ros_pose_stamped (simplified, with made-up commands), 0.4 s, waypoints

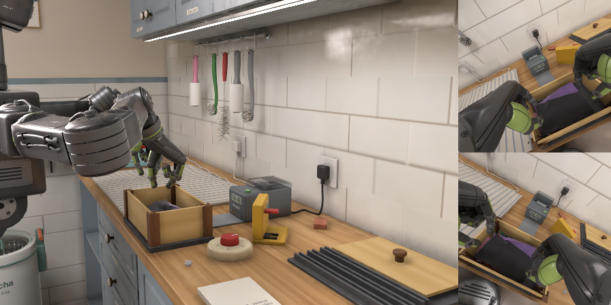R 349 -238 144, -12 25 -96, 98 -12 -16, 11, tips 15 28 124, 15 65 125, 7 44 74, -10 41 66, -21 39 59. L 367 -111 152, -8 -25 -96, -99 13 5, 11, tips 15 -28 124, 16 -65 125, 6 -43 74, -10 -40 66, -21 -39 59. Base. Camera -102 -1233 406, 54 83 -17, 84 -55 -1
right_pose: {position: {x: 0.3491, y: -0.2380, z: 0.1439}, orientation: {x: -0.747, y: -0.650, z: -0.037, w: 0.137}}
right_gripper: {position: 0.0112}
right_thumb: {thumb_x: 0.0149, thumb_y: 0.0283, thumb_z: 0.1242}
right_index: {index_x: 0.0154, index_y: 0.0654, index_z: 0.1254}
right_middle: {middle_x: 0.0066, middle_y: 0.0437, middle_z: 0.0741}
right_ring: {ring_x: -0.0097, ring_y: 0.0406, ring_z: 0.0659}
right_little: {little_x: -0.0210, little_y: 0.0390, little_z: 0.0592}
left_pose: {position: {x: 0.3666, y: -0.1106, z: 0.1520}, orientation: {x: 0.658, y: -0.741, z: 0.068, w: 0.114}}
left_gripper: {position: 0.0110}
left_thumb: {thumb_x: 0.0149, thumb_y: -0.0283, thumb_z: 0.1242}
left_index: {index_x: 0.0155, index_y: -0.0653, index_z: 0.1254}
left_middle: {middle_x: 0.0062, middle_y: -0.0432, middle_z: 0.0739}
left_ring: {ring_x: -0.0098, ring_y: -0.0404, ring_z: 0.0659}
left_little: {little_x: -0.0214, little_y: -0.0391, little_z: 0.0593}
base: {forward: 0.0000, left: 0.0000, turn_left: 0.000}

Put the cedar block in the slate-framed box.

right_pose: {position: {x: 0.3508, y: -0.2380, z: 0.1501}, orientation: {x: -0.746, y: -0.650, z: -0.038, w: 0.138}}
right_thumb: {thumb_x: 0.0150, thumb_y: 0.0281, thumb_z: 0.1243}
right_index: {index_x: 0.0153, index_y: 0.0656, index_z: 0.1254}
right_middle: {middle_x: 0.0066, middle_y: 0.0437, middle_z: 0.0742}
right_ring: {ring_x: -0.0097, ring_y: 0.0406, ring_z: 0.0660}
right_little: {little_x: -0.0207, little_y: 0.0390, little_z: 0.0593}
left_pose: {position: {x: 0.3679, y: -0.1109, z: 0.1572}, orientation: {x: 0.658, y: -0.741, z: 0.068, w: 0.114}}
left_gripper: {position: 0.0108}
left_thumb: {thumb_x: 0.0149, thumb_y: -0.0281, thumb_z: 0.1241}
left_index: {index_x: 0.0154, index_y: -0.0654, index_z: 0.1253}
left_middle: {middle_x: 0.0061, middle_y: -0.0432, middle_z: 0.0725}
left_ring: {ring_x: -0.0098, ring_y: -0.0404, ring_z: 0.0660}
left_little: {little_x: -0.0210, little_y: -0.0393, little_z: 0.0591}
base: {forward: -0.0007, left: 0.0001, turn_left: 0.000}
